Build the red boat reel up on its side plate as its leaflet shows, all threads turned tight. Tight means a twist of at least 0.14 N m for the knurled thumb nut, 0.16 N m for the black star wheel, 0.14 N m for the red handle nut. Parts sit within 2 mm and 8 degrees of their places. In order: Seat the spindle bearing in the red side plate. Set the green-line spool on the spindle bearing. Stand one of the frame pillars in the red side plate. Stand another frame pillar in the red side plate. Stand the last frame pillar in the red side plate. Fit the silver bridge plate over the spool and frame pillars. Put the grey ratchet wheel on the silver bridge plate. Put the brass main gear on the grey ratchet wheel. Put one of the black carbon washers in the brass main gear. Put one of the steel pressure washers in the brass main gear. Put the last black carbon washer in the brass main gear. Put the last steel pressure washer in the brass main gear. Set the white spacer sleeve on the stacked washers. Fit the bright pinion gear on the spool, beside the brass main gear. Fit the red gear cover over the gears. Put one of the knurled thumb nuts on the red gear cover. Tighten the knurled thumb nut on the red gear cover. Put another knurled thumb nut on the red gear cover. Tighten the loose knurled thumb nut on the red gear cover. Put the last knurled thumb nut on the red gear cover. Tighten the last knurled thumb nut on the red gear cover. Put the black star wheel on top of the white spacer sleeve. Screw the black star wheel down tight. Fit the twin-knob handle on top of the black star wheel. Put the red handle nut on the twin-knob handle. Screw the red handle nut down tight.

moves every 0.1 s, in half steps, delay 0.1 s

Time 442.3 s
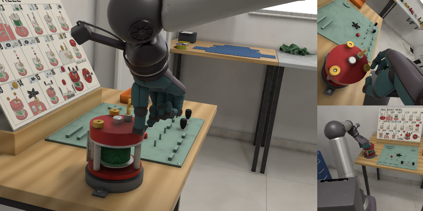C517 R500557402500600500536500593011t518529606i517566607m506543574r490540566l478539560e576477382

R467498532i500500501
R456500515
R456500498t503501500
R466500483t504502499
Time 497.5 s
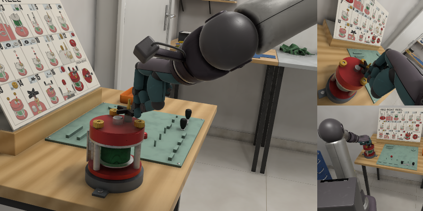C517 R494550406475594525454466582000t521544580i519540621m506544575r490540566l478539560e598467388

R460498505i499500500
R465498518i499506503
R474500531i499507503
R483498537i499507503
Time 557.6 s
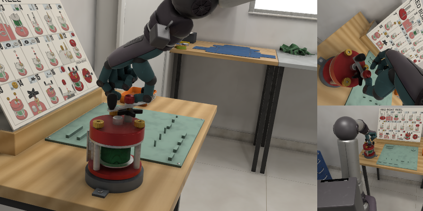C517 R489548415507597523404500527013t515527607i518565608m507544574r490540566l479539560e596466403

R512498452t504502499
R526498463t505503498
R538498493
R542498520t500501500
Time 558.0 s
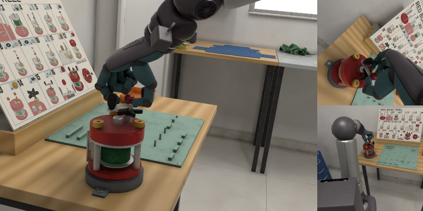C517 R490548408506597523404500527011t518528606i518565608m507544574r490540566l479539560e596466401

R530498541
R514500554t499500500
R496502558
R477500537i500493498
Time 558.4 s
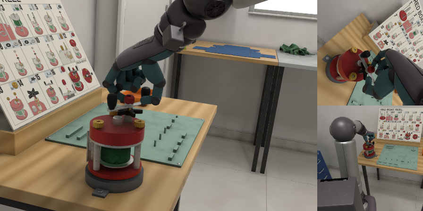C517 R493548413506597523404500526013t517529606i517570609m507544574r490540566l479539560e601465401

R462500507
R460500483i500499500
R475500463i500501500
R495498452
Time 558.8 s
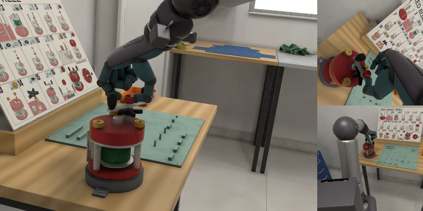C517 R489548415507597523404500527013t515527607i518565608m507544574r490540566l479539560e596466402

R512498452t504502499
R527498462
R538498493t504502498
R542498520t501500500
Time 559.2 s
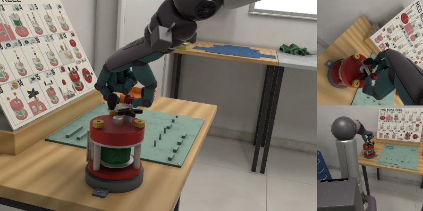C517 R490548408506597523404500527012t518528606i518566608m507544574r490540566l479539560e596466401

R530498541t499500500
R512500555
R496502558i499495499
R476500535i500492498
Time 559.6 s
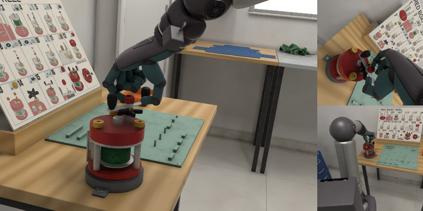C517 R493548413506597523404500527014t517528606i517570609m507544574r490540566l479539560e601465401

R462498504i500497499
R460500480
R475500463i500501500
R493498453
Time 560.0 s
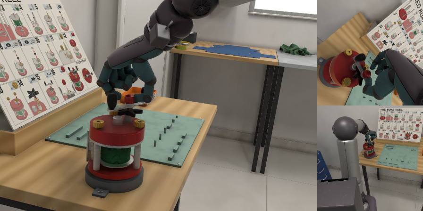C517 R489548415507597523404500527013t515527607i518565607m507544574r490540566l479539560e596466402

R513498453t504502499
R527498462t506503498
R538498493
R542498520t501501499
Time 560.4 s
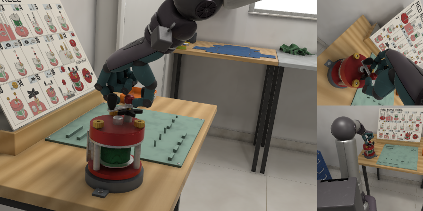C517 R490548409506597523404500527012t518528606i518565607m507544574r490540566l479539560e596466401

R528498540t499500500
R514500554
R496502558i499495499
R477500537i500493498e473508515
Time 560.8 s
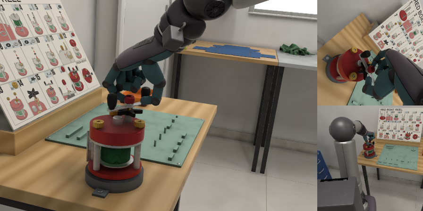C517 R493548413506597523404500526013t518529606i517570609m507544574r490540566l479539560e600465401

R462498507
R462500481i500499500
R475500463i500501500
R495498452
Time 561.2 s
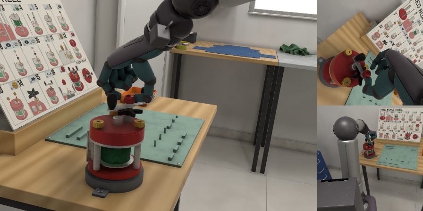C517 R489548415507597523404500527013t516527607i518565607m507544574r490540566l479539560e596466403

R512498452i500501500
R527498462t505503498
R538498493t504503498
R542498520t501501500
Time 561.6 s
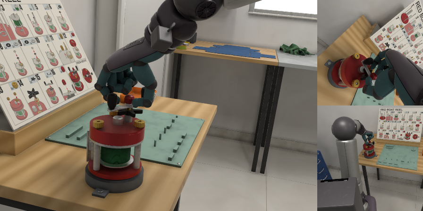C517 R490548408506597523404500527012t518528606i518566607m507544574r490540566l479539560e596466401

R528498540
R514500554t499499500
R496502555t499499500i499494499
R476500535i500492499
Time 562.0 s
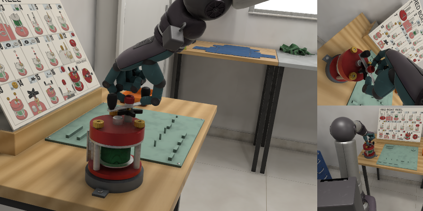C517 R493548413506597523404500527013t518529606i517570608m507544574r490540566l479539560e600465401

R462498507i500497499
R460500483
R475500463i500501500
R493498453
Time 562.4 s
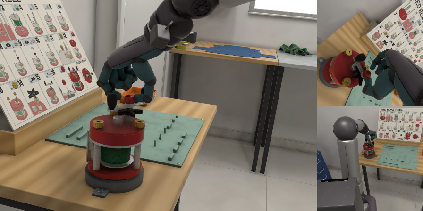C517 R489548415507597523404500527013t516527607i518565607m507544574r490540566l479539560e596466402

R512498455
R524498468t505503498
R530498499t503503498
R525498520t501501499
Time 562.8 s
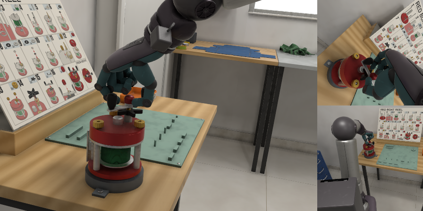C517 R490548409506597523404500527012t518528606i518565608m507544574r490540566l479539560e596466401

R511498526t499500500
R500500523
R496500516
hold
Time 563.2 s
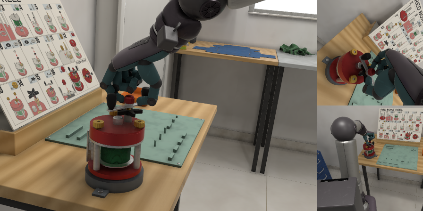C517 R491548412506597523404500527012t517529606i518566608m507544574r490540566l479539560e598466401

hold
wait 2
Rt500499500
R501500499501498499500t500505500i500495500
hold
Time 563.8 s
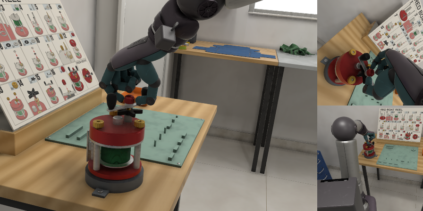C517 R491548412506597523404500527011t517528606i518565608m507544574r490540566l479539560e598466401

Rt500504500i500495500
Rt500501500i500500499
Rt501506496i502491495m500500499r500500499l500500499
Rt502515492i503483490m500500497r500500497l501500497
Rt503521487i505478485
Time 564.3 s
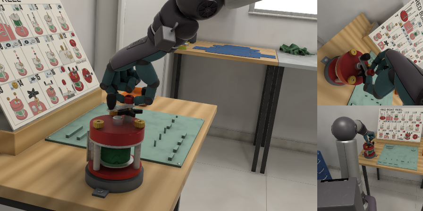C517 R491548412507597524403500526006t517533606i518562608m507544574r490540566l478539560e598466401

Ri503479486m500500497r500500497
Rt504522486i500478486m500500497r500500497l501500497
Rm500500497
Ri505477485m500500497r500500497
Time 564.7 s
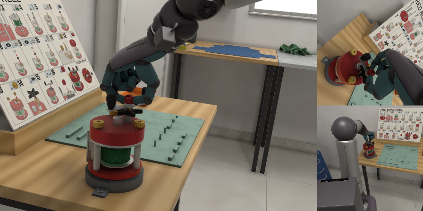C517 R491548412507597524403500526004t517533606i518561608m507544570r490540562l479539556e597466401

Ri505477484m500500497r500500497l500500498
hold
R503498500500502500500m500500497r500501498l500501498
R503498500500514500500
